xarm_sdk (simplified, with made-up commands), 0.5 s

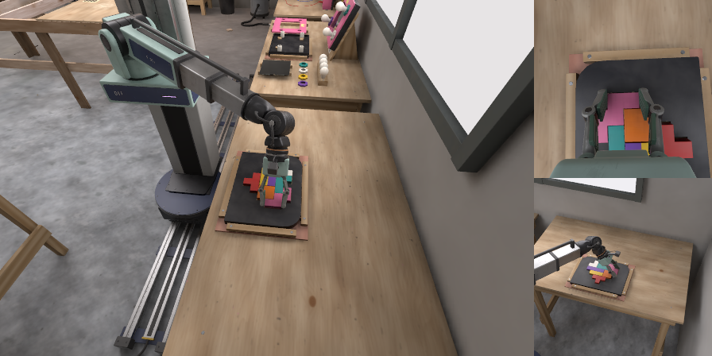R 527 572 43, 56 0 -83, 0 -100 0, 50. Camera 977 604 642, -67 -8 -74, -11 99 0
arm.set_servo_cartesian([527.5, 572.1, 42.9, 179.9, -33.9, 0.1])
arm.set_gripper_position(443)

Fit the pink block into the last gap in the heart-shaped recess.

arm.set_servo_cartesian([527.5, 572.1, 46.4, 179.9, -33.9, 0.1])
arm.set_gripper_position(575)
